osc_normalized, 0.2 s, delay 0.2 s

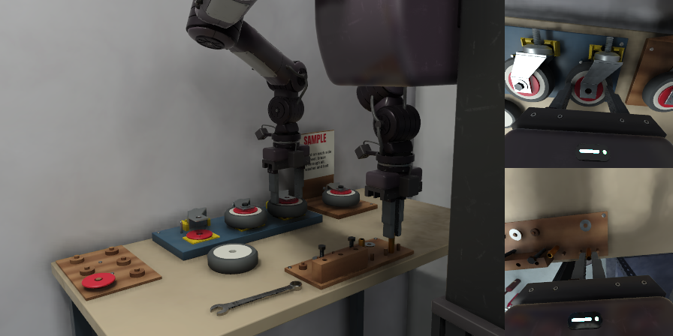R 222 -109 894, 0 1 -100, 15 -99 -1, 10. L 509 -40 908, 0 1 -100, 17 -99 -1, 63. Base. Camera -447 506 1202, 88 -42 -20, -44 -90 -3

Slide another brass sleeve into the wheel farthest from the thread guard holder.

[0.007, 0.002, 0.030, 0.000, 0.000, 0.000, 1.00, -0.044, 0.054, 0.080, 0.000, 0.000, 0.000, -0.15, 0.000, 0.000, 0.000]
